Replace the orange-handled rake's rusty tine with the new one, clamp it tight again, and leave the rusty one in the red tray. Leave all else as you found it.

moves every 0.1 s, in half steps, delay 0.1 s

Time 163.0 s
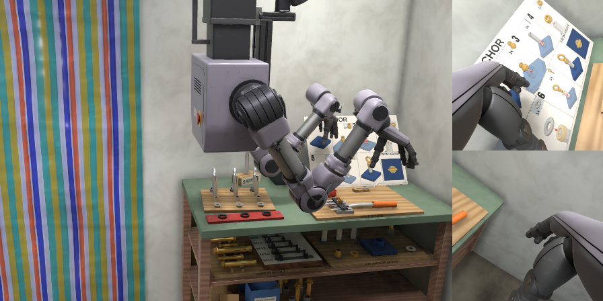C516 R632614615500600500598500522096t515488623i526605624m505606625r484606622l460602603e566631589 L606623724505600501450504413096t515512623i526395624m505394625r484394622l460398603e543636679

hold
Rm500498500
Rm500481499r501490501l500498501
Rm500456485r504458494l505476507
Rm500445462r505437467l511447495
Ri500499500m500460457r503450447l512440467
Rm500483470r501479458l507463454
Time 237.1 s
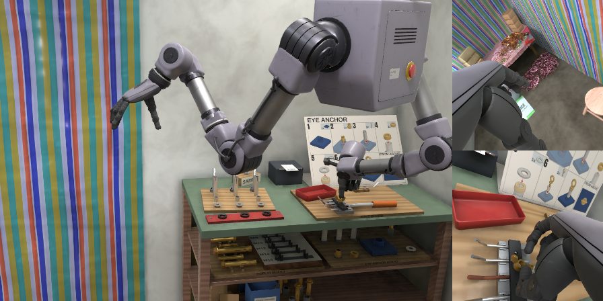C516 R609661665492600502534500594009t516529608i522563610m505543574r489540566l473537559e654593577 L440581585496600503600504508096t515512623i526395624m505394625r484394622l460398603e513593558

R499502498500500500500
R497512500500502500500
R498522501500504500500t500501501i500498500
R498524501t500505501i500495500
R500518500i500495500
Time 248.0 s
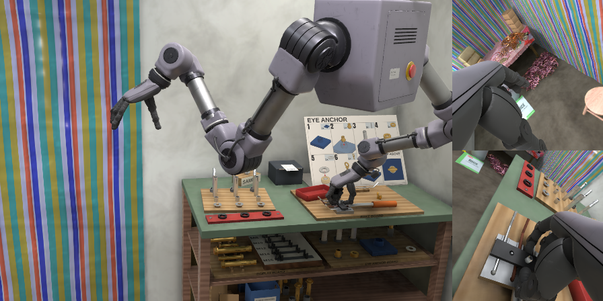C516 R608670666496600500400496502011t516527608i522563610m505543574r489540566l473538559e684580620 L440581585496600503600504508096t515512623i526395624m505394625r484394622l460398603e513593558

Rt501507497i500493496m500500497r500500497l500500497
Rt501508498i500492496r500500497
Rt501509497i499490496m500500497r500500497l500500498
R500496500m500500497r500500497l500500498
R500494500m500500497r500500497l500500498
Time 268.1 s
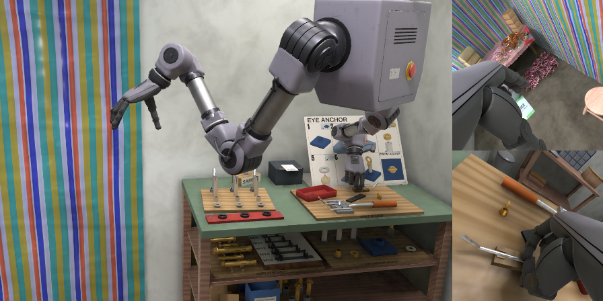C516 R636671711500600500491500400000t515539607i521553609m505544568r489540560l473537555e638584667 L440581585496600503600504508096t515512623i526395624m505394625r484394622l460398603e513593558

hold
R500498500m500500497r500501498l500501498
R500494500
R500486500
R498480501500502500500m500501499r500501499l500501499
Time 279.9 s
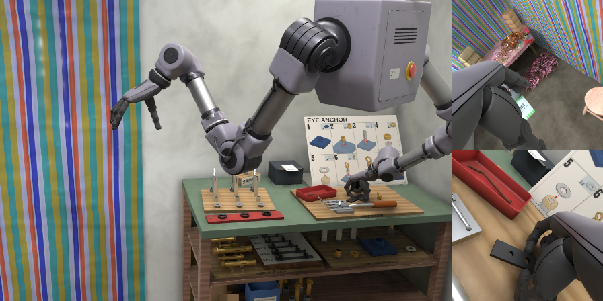C516 R631674691498600503445497583014t516525608i522564610m505544574r489540566l473538559e685580617 L440581585496600503600504508096t515512623i526395624m505394625r484394622l460398603e513593558

Rt500504500
hold
Rt500501500i500498499
Rt500504499i499494498m500500498r500501499l500500499
Rt500508497i499491496m500500497r500500497l500500497
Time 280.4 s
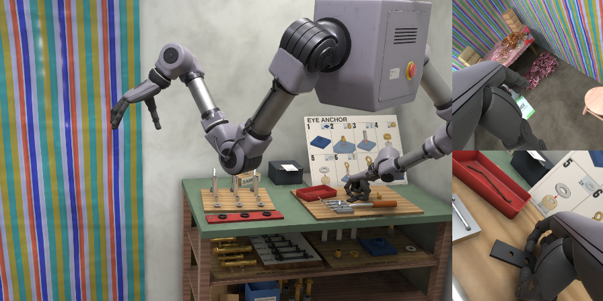C516 R631674691497600503445496583012t516527608i523565609m505544574r489540566l473538559e685580617 L440581585496600503600504508096t515512623i526395624m505394625r484394622l460398603e513593558

Rt501510497i499492496m500500497
Rt501510497i499492497m500500497r500500497l500500498
Rm500500497r500500497l500500498
Rm500500497l500500498
Ri499491496m500500497r500500497l500500498
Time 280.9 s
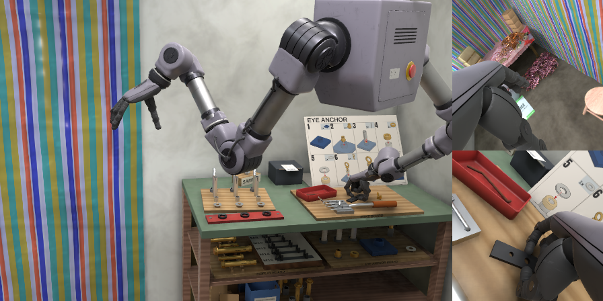C516 R631674691497600503445496583009t515529608i522562609m505544569r489540561l473538556e685580617 L440581585496600503600504508096t515512623i526395624m505394625r484394622l460398603e513593558

Rm500500497l500501498
Rm500500497r500501497l500501498
hold
R500498500m500501498r500501498l500501498
R499492498500498500500
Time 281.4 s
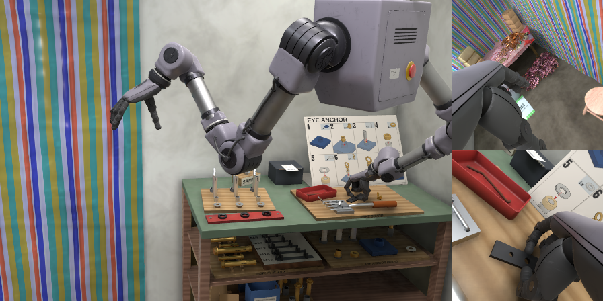C516 R631674691497600503445496583009t515529608i522562609m505544565r488541557l473539553e685580617 L440581585496600503600504508096t515512623i526395624m505394625r484394622l460398603e513593558

R496476495500490500500
R492464491500480500500m500500499r500502499l500501499
R487462485500472500500
R478468476500468500500
R472474469500466500500
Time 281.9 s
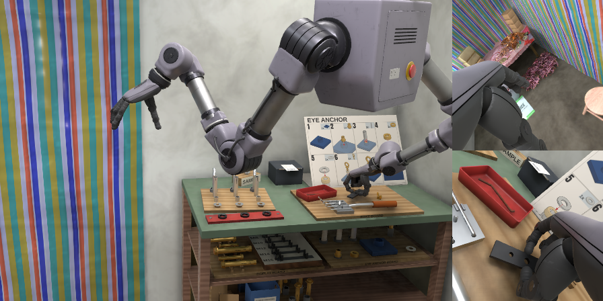C516 R629668689497600503435496576009t515529608i522562609m505545563r488543556l472540551e690574620 L440581585496600503600503508096t515512623i526395624m505394625r484394622l460398603e513593558

R467480463500464500500
R463486458498464501500
R462490456498466501500
R460492458499464498500
R461496459499464498500
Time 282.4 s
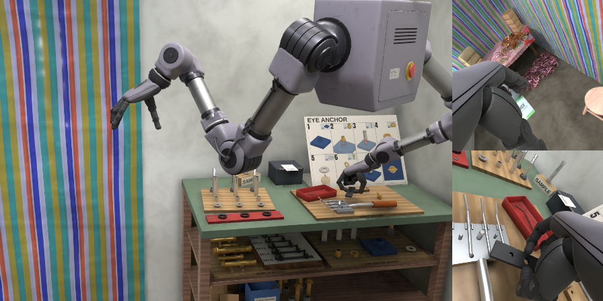C516 R620663679496600502414496551009t515529608i522562609m505545563r488543555l472540550e692571621 L440581585496600503600504508096t515512623i526395624m505394625r484394622l460398603e513593558

R463500461500466500500
R466504461498466501500
R471506467498466501500
R474504475500466500500
R482506481500468500500
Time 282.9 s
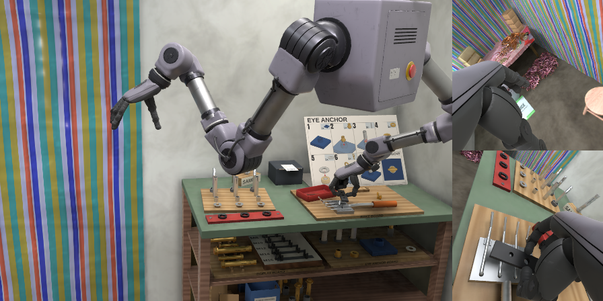C516 R611664669496600501402496522009t515529608i522562609m505545563r488543555l472540550e689575620 L440581585496600503600504508096t515512623i526395624m505394625r484394622l460398603e513593558

R487506487498472501500
R496504495497482500500
R499500498
hold
hold
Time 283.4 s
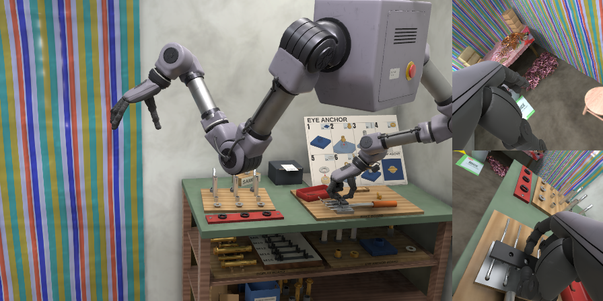C516 R608665666496600499400496502009t515529608i522562609m505545563r488543555l472540550e687577623 L440581585496600503600504508096t515512623i526395624m505394625r484394622l460398603e513593558

R500502500500502500500
R502504499500504497500
R502508499
R500510500
R498510501
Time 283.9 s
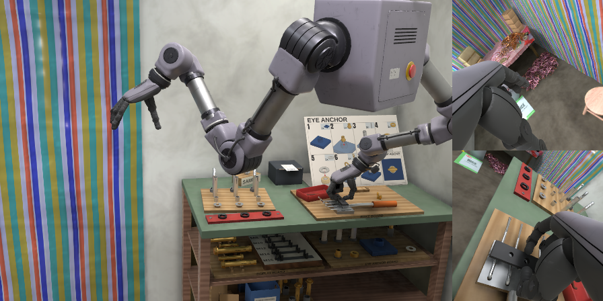C516 R608666665497600499400497504009t515529608i522562609m505545563r488543555l472540550e687578621 L440581585496600503600504508096t515512623i526395624m505394625r484394622l460398603e513593558

R500510500
R500512500
R500512500
R500508500t503509496
R500504500
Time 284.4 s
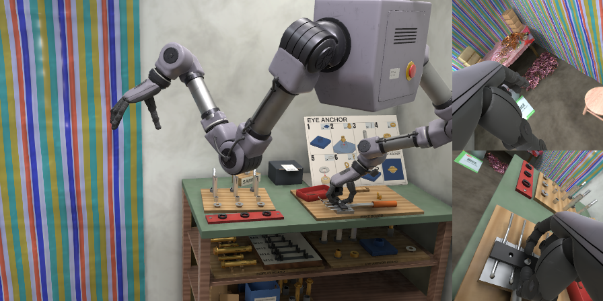C516 R608669665497600499400497504009t515529608i522562609m505545563r488543555l472540550e685580620 L440581585496600503600504508096t515512623i526395624m505394625r484394622l460398603e513593558

R500502500
hold
R500500500
hold
Rt502507498i500493497
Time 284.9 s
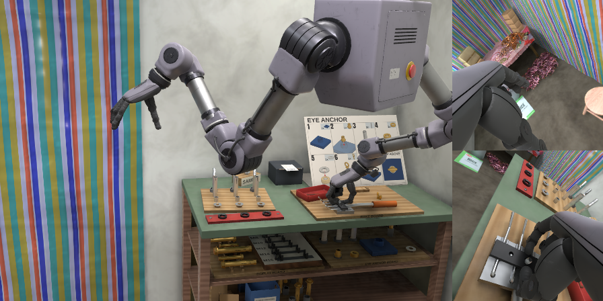C516 R608670666497600499400497504009t516529608i522562609m505545563r488543555l472540550e684580620 L440581585496600503600504508096t515512623i526395624m505394625r484394622l460398603e513593558

Rt501502499i500498499
Rt500499500i500501500
hold
Rt500499500i500501500
Rt500499500i500501500
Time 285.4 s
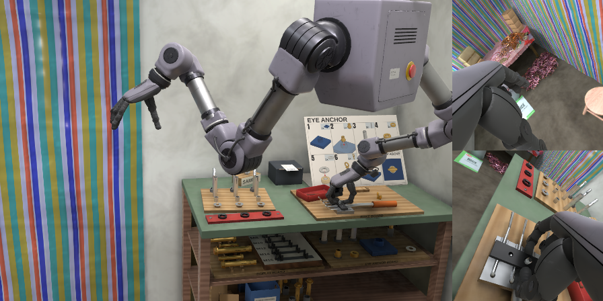C516 R608670666497600499400497504012t516527608i522564610m505545563r488543555l472540550e684580620 L440581585496600503600504508096t515512623i526395624m505394625r484394622l460398603e513593558

Rt500497500i500503500
Rt500494500i501507500m500499503r500499503l500499503
Rt500496500m500499507r500497506l501498505
Rm500498507r500497506l501498506
Ri500501500m500500506r500499506l500499505
R500494500m500500505r500500505l500499504
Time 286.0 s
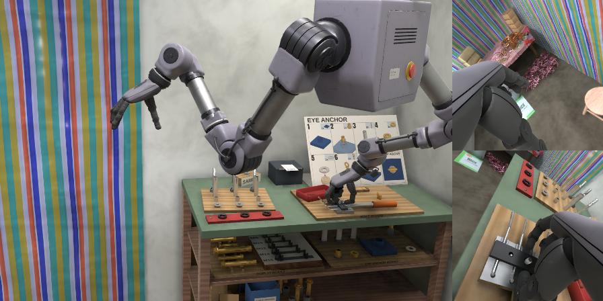C516 R608670665497600499400497504019t516522608i523571610m505543570r489540561l473538556e684580620 L440581585496600503600504508096t515512623i526395624m505394625r484394622l460398603e513593558

R500488500
R500480500
R503476500t500502500i500498500
R507480505t500505500i500495500
R516486510500498500500
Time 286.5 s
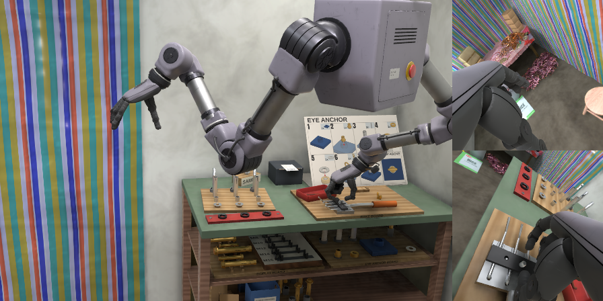C516 R608665666497600499400497504018t516523608i523569610m505543574r489540566l473537559e687578621 L440581585496600503600504508096t515512623i526395624m505394625r484394622l460398603e513593558

R528490518i500495500
R544492529500496500500
R556494537t500501500
R564494541500498497500t500502500
R571498543500498497500t500498500i500499500
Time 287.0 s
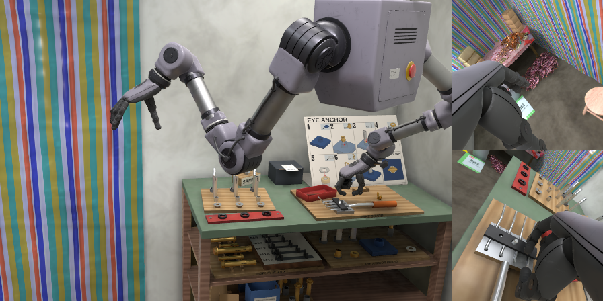C516 R619663673498600499400498502010t516528608i522564610m505543574r489540566l473537559e693566634 L440581585496600503600503508096t515512623i526395624m505394625r484394622l460398603e513593558

R576500546499496498500t500502499i500496498m500500499r500500499l500500499
R577502550t500499500i500499500m500501500r500500501l500500501
R576502552500498497500t500504499i500498499m500500499r500500499l500501500
R571504545502498499500t500501501i500502501m500500501r500500501l500500501
R564508541500496500500i500502501
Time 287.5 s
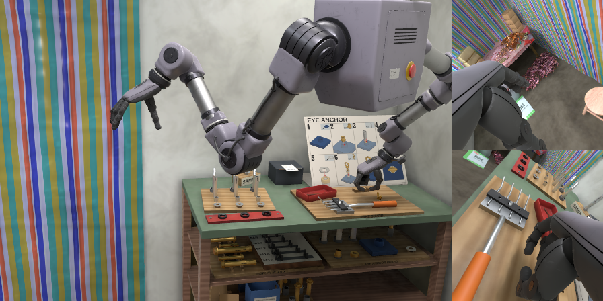C516 R639663685500600500400500499008t516530608i522561609m505543573r489540565l473538559e693548655 L440581585496600503600503508096t515512623i526395624m505394625r484394622l460398603e513593558

R557510538
R548514530499498498500
R535518521500498497500
R523520512
R511512504500498500500
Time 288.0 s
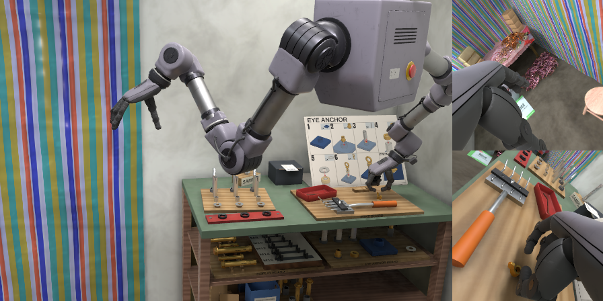C516 R652667693500600500400500497009t516529609i522563610m505543574r489540566l473537560e691551656 L440581585496600503600504508096t515512623i526395624m505394625r484394622l460398603e513593558

hold
hold
hold
R498514501500514500500
R500526503500524500500
R500526500500520500500
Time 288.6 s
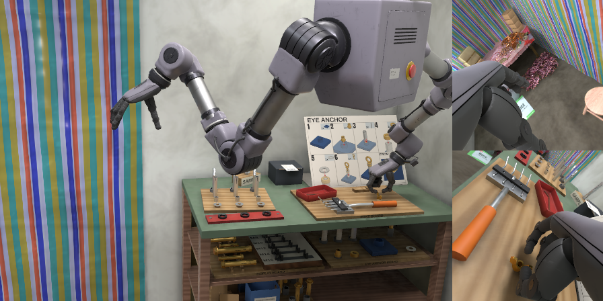C516 R653669694500600500400500500009t516529609i522563610m505543574r489540566l473537560e690554654 L440581585496600503600504508096t515512623i526395624m505394625r484394622l460398603e513593558

R500520500
R500514500
hold
R500502500
Rt500502500i500498500
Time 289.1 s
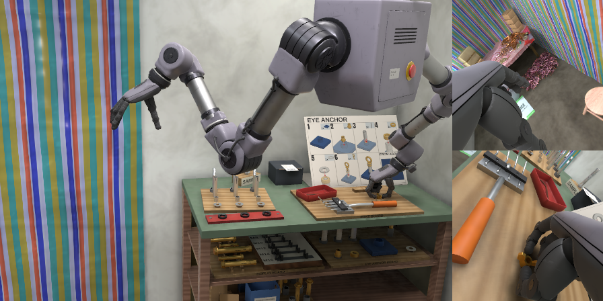C516 R653674694500600500400500508009t516529609i522563610m505543574r489540566l473537560e689560650 L440581585496600503600504508096t515512623i526395624m505394625r484394622l460398603e513593558

Rt500505500i500495500
Ri500495500
Rt500504500i500495500
Rt500501498i500497498
Rt501507496i499492495m500500498r500500497l500500498
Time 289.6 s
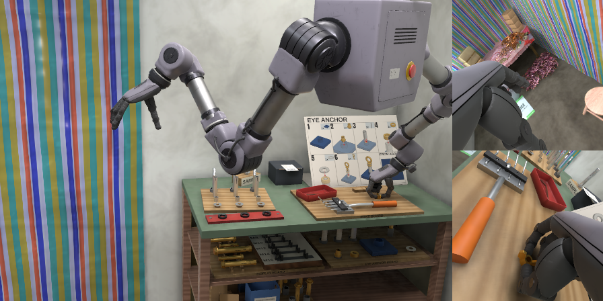C516 R653674694500600500400500508003t515533609i522559610m505543574r489540566l473537560e689560650 L440581585496600503600504508096t515512623i526395624m505394625r484394622l460398603e513593558

Rt502513492i499487491m500500497l500500497
Rt503516492i499486491m500500497r500500497
Rt503517492i499484491m500500497r500500497l500500497
Rm500500497r500500497
Rm500500497r500500497l500500498
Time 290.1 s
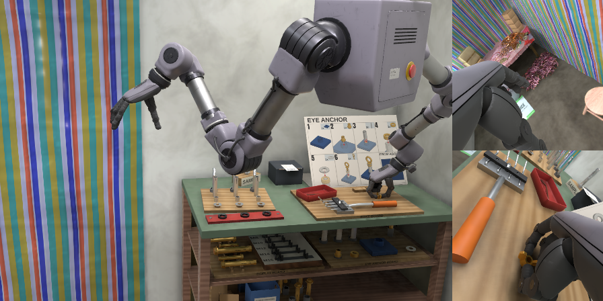C516 R653674694500600500400500508003t514533608i522558610m505543571r489540562l473537557e689560650 L440581585496600503600504508096t515512623i526395624m505394625r484394622l460398603e513593558

Rt504517491i499485490m500500497r500500497l500500498
hold
Rm500500497r500501497l500501498
R500492500
R500484500500498500500t505517491m500500497l500501498
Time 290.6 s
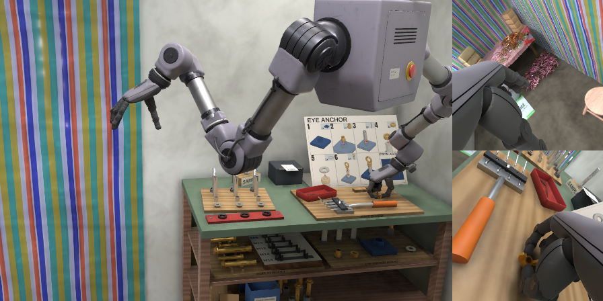C516 R652674694500600500400500508003t514533609i522558610m505543566r488541558l473538553e689560650 L440581585496600503600504508096t515512623i526395624m505394625r484394622l460398603e513593558

R499478498500488500500m500501498r500501499l500501499
R493478495500478500500
R485478491500470500500
R479480486500464500500m500501499r500501500l500501499
R472482482500462500500
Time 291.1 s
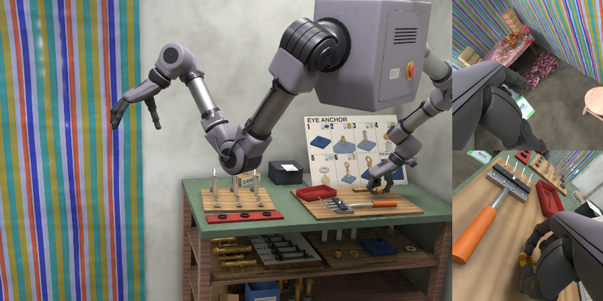C516 R651669693500600500400500494003t514533609i522558610m505544563r488542556l473539552e690554654 L440581585496600503600504508096t515512623i526395624m505394625r484394622l460398603e513593558

R467484478500462500500
R463486476499462498500
R457488473499462498500
R453490471500462500500
R451492468500462500500
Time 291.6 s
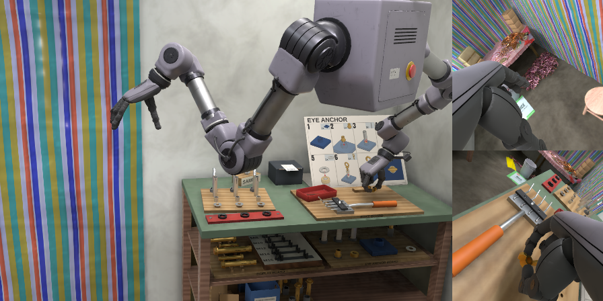C516 R642664687501600500408501460003t514533609i522558610m505545562r488543556l472540551e689555655 L440581585496600503600504508096t515512623i526395624m505394625r484394622l460398603e513593558

R449494466498462501500
R448496465498464501500
R447498466500462500500
R447498466500462500500
R448500468500464500500
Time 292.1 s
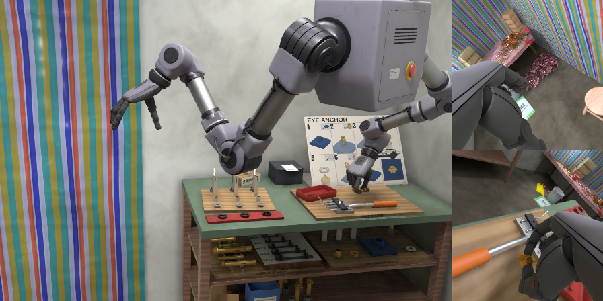C516 R628663678500600500428500430003t514533609i522558610m505545562r488543556l472540551e686566649 L440581585496600503600504508096t515512623i526395624m505394625r484394622l460398603e513593558

R451500468500462500500
R451502468500460500500
R456502471500462500500
R458502475500462500500t506517491i499484490
R464504478499462498500
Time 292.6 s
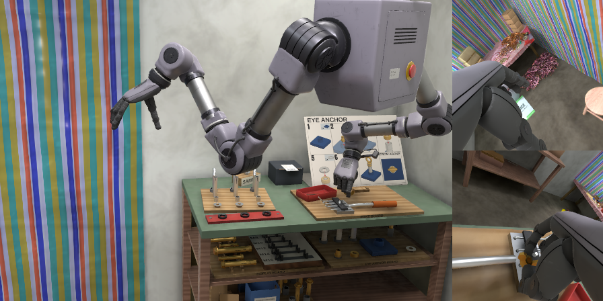C516 R615663670500600501457500410003t514533609i522558610m505545562r488543556l472540551e674584640 L440581585496600503600504508096t515512623i526395624m505394625r484394622l460398603e513593558

R471504480499464498500
R476504483500464500500
R483504488500466500500
R489504493499470498500
R495502497499482498500
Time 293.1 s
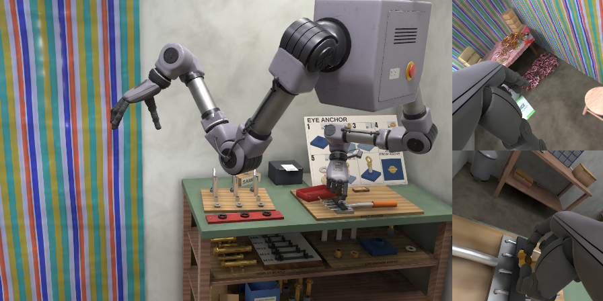C516 R608664665499600500489500401004t516533609i522558610m505545562r488543556l472540551e658596632 L440581585496600503600504508096t515512623i526395624m505394625r484394622l460398603e513593558

hold
R500500500502500499500
hold
R500500500
hold
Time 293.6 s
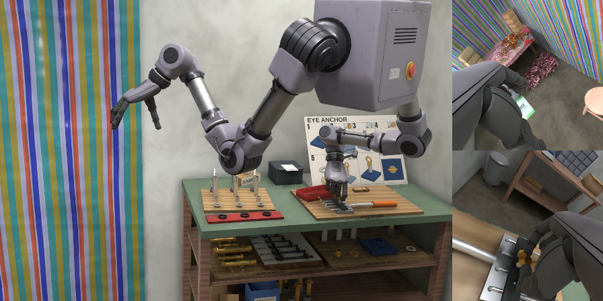C516 R607665664500600500497500400004t517533609i522558610m505545562r488543556l472540551e654598630 L440581585496600503600504508096t515512623i526395624m505394625r484394622l460398603e513593558

R501504502498500504500
R501506502494500508500
R503508503
R500506503
R499506498
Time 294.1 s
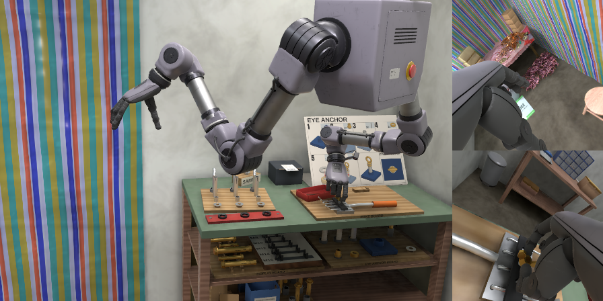C516 R607666665497600497497497400004t517533609i522558610m505545562r488543556l472540551e655597632 L440581585496600503600504508096t515512623i526395624m505394625r484394622l460398603e513593558

R500504500
R500504500
R500504500
hold
hold
R502506499503514497500t503524486i498479484
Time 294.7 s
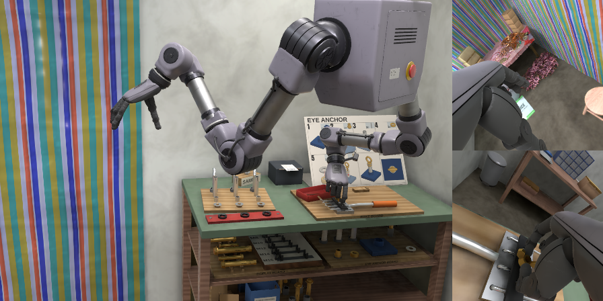C516 R607667665497600497497497400004t517533609i522558610m505545562r488543556l472540551e654598632 L440581585496600503600504508096t515512623i526395624m505394625r484394622l460398603e513593558

R502508499505530493500t503525484i498477482
R500508500505554493500t504526484
R500508500502576496500
R500506500500594500500
R500508500498604501500
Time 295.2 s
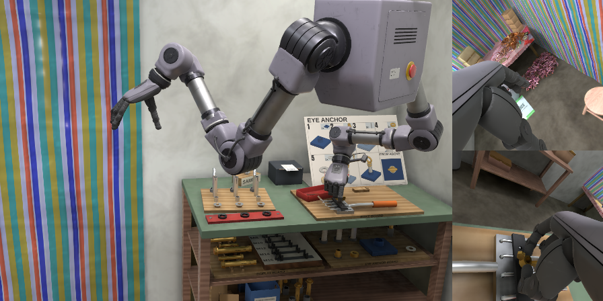C516 R607667665501600501454501411004t514533609i522558610m505545562r488543556l472540551e664593632 L440581585496600503600503508096t515512623i526395624m505394625r484394622l460398603e513593558

R500508500500606500500
R500508500501608502500
R501508502501608502500
R501508502500608503500
R501508502501606502500
